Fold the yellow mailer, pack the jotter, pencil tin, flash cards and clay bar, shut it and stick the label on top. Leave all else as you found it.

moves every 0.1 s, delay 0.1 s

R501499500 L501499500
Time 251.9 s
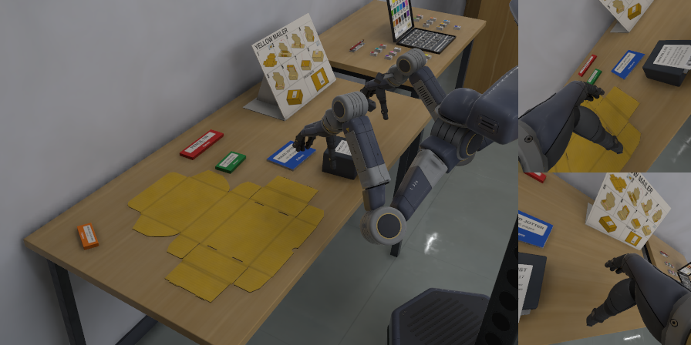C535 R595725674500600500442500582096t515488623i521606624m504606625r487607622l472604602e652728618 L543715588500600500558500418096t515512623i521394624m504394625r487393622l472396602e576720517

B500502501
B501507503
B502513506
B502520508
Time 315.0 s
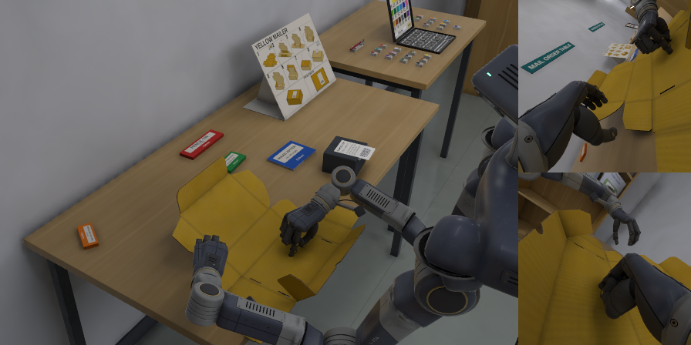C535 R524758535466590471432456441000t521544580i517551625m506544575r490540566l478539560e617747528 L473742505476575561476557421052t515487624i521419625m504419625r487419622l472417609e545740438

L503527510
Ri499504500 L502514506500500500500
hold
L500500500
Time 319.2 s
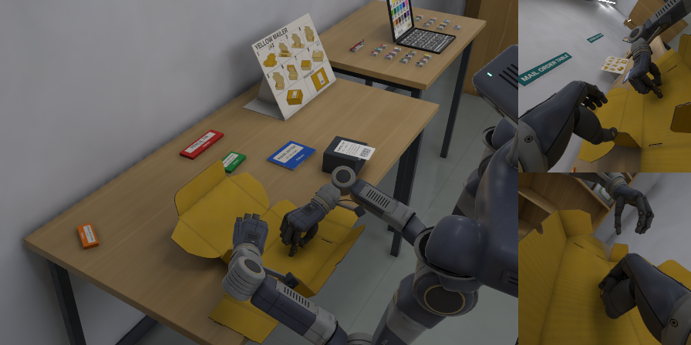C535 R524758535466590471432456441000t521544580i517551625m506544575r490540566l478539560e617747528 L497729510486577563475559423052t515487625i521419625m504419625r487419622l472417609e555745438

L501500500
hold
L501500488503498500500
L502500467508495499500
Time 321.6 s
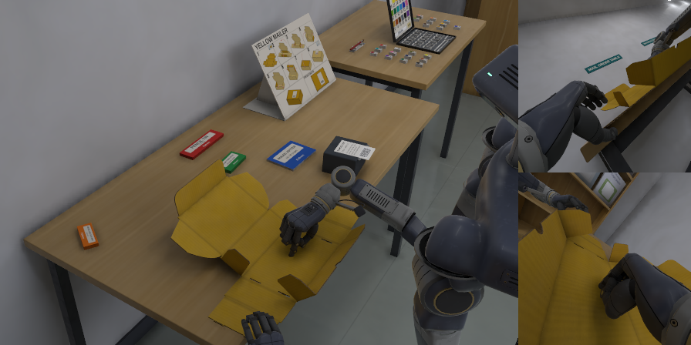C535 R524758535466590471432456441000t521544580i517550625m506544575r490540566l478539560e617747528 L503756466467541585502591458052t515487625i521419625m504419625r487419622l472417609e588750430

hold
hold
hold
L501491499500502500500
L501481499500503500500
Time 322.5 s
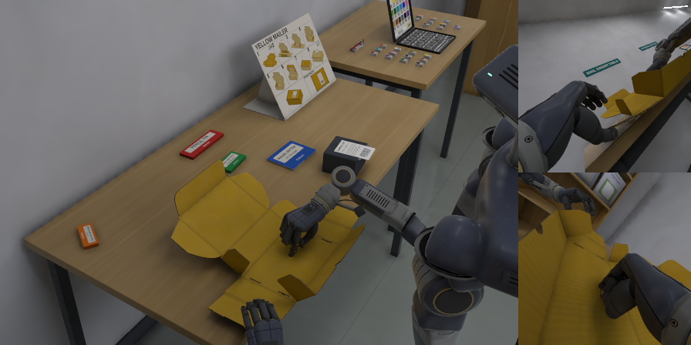C535 R524758535466590471432456441000t521544580i517550625m506544575r490540566l478539560e617747528 L503747467472541587499591457053t515488625i521419625m504419625r487419622l472417609e586751430

L508468512496504501500
L511464518495503501500
L514465523494499500500t499498499
L517468527494496500500t499497499
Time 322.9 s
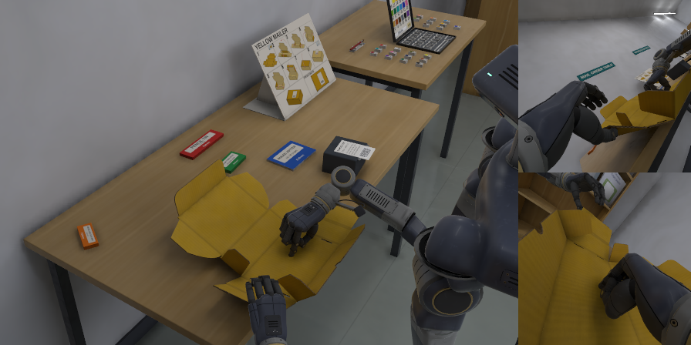C535 R524758535466590471432456441000t521544580i517550625m506544575r490540566l478539560e617747528 L506733473477546586496588452054t516488625i521419625m504419625r487419622l472417609e585751430

L519473531493496501500
L520477533493498501500t500497500
L522483535494499501500
L522489535494500500500
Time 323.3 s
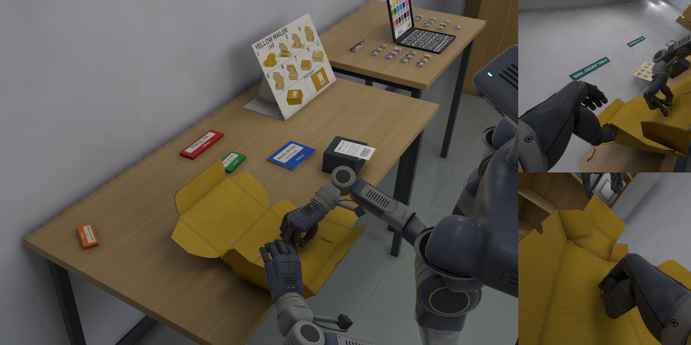C535 R524758535466590471432456441000t521544580i517551625m506544575r490540566l478539560e617747528 L515720488473556578498581441053t514487624i521419625m504419625r487419622l472417609e591750428

L518494529494499500500
L513497522495498501500
L511500517496498501500
L510503516496498500500
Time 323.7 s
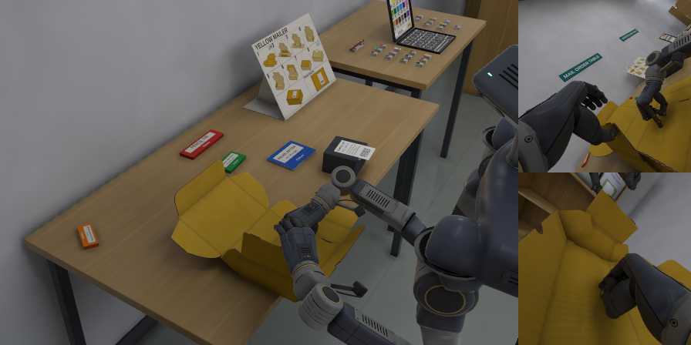C535 R524758535466590471432456441000t521544580i517551625m506544575r490540566l478539560e617747528 L521718499472562573499576435052t514487624i521419625m504419625r487419622l472417609e591750426

L510508518494498500500t502498500
L511511520493497500500t502498501
L511516520492494500500t502499501
L510521519491492500500t502500501
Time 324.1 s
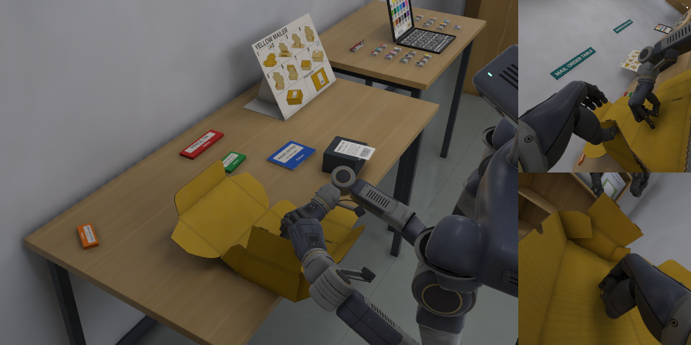C535 R524758535466590471432456441000t521544580i517551625m506544575r490540566l478539560e617747528 L526721507469569566502570428050t514485624i521419625m504419625r487419622l472417609e592750424

L507525515491492499500t502501500
L504527511491491499500t502503500
L500528508490489498500t502504500
L497527504489486498500t502506500
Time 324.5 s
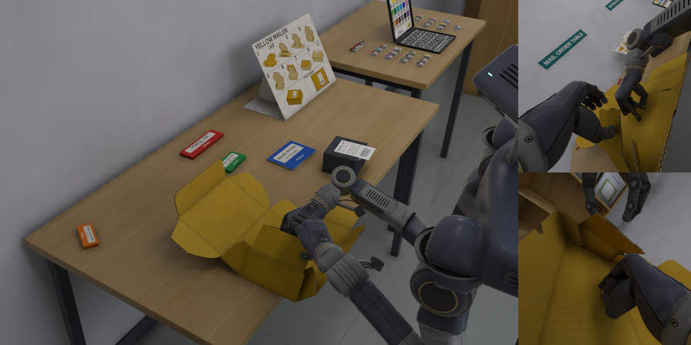C535 R524758535466590471432456441000t521544580i517551625m506544575r490540566l478539560e617747528 L528732513463577551512559420048t515482624i521419625m504419625r487419622l472417609e594749421

L494526500488485497500
L492524497489486497500t500510501
L493516496493491498500t500512501
L496509496497497499500t498515501
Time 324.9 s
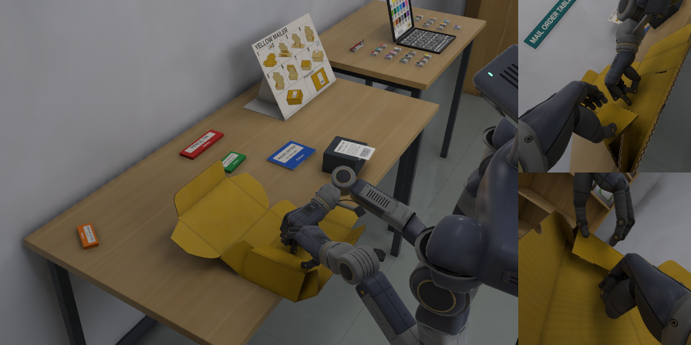C535 R524758535466590471432455441000t521544580i517551625m506544575r490540566l478539560e617747528 L527742514458585530531545416044t518478623i521419625m504419625r487419622l472417609e591750421

L499499497503505501500t497518501
Ri500502500 L501488497508512502500t496520501
Ri500502500 L501479495511514502500t497520500
L500474492512514503500t497515499
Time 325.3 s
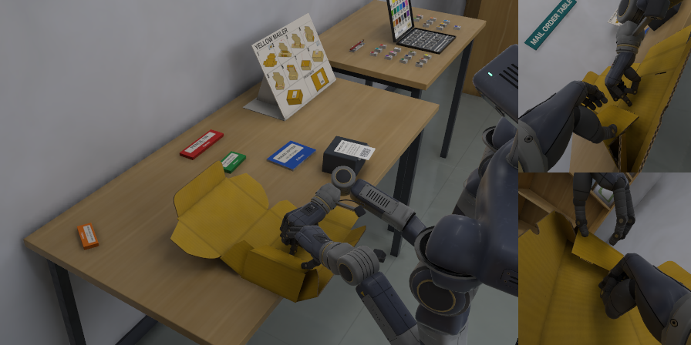C535 R524758535466590471432455441000t521544580i517551625m506544575r490540566l478539560e617747528 L528739514459584536525549416050t517485624i521419625m504419625r487419622l472417609e592750420

L495472485512514503500
L490471477513513502500t499505500
L484473469513510501500t500500501
L479478463512508501500t501496501
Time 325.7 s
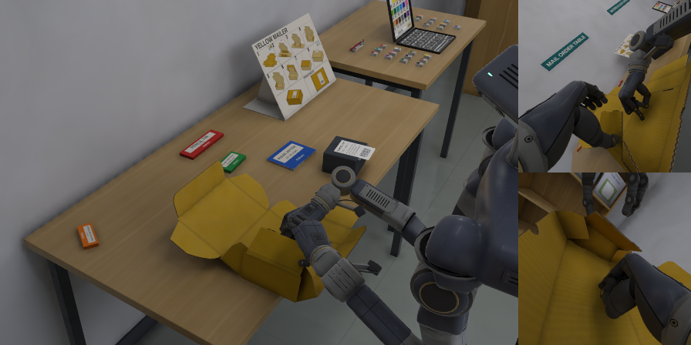C535 R524758535466590471432455441000t521544580i517551625m506544575r490540566l478539560e617747528 L526727509466574559507564424064t513499624i521419625m504419625r487419622l472417609e594750422

L476488458510507500500t502491500
L476494458509505500500t502490500
L481480467506502500500
L488465479503501500500
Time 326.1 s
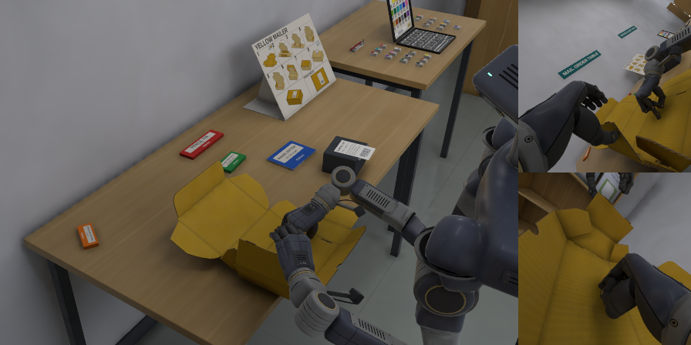C535 R524758535466590471432455441000t521544580i517550625m506544575r490540566l478539560e617747528 L517720492472563573499576435056t515491624i521419625m504419625r487419622l472417609e590750428

L494473490t500498500
hold
Ri499503500
hold
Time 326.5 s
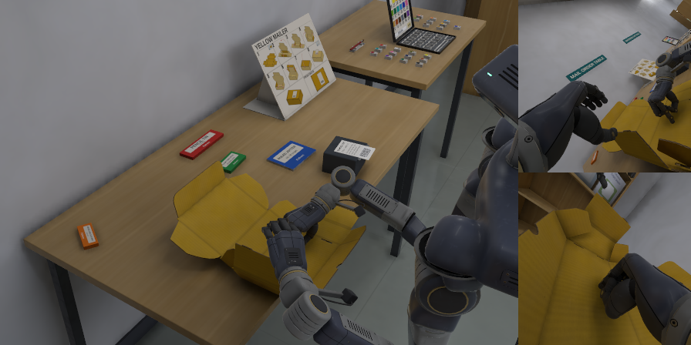C535 R524758535466590471432456441000t521544580i517550625m506544575r490540566l478539560e617747528 L514710486473561575498577437053t515487624i521419625m504419625r487419622l472417609e580751431

R501504498
R501490498
R501472498
R501460499i500501500
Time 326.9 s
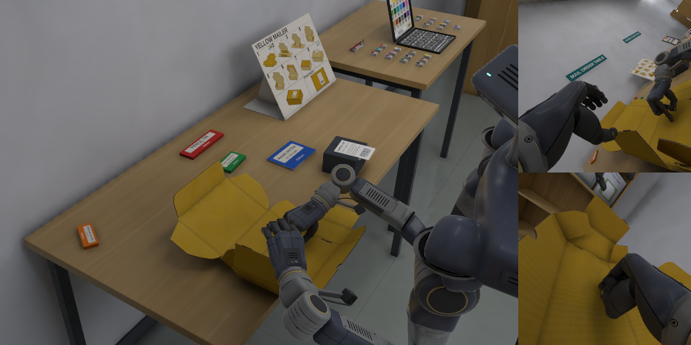C535 R524755534467590471432456441000t521544580i517549625m506544575r490540566l478539560e616747528 L514711487473561575498577437052t515487624i521419625m504419625r487419622l472417609e580751431

R502461500i500499500
R501476500i500501500
Ri500501500
R501499499
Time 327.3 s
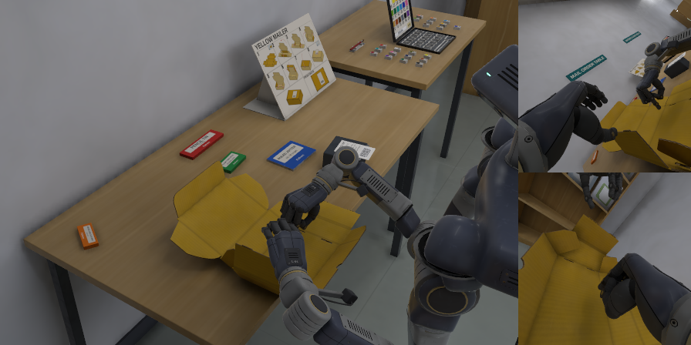C535 R524742534468590471432457441000t521544580i517548624m506544575r490540566l478539560e611744531 L514710486473561575498577437052t515487624i521419625m504419625r487419622l472417609e580751431

hold
Ri500498500
Rt499501508i499506502m500500504r500500501
R500500500t498492529i499526505m499501520r500498513l501498505
Rt495468542i501544503m498522541r498512541l500500526
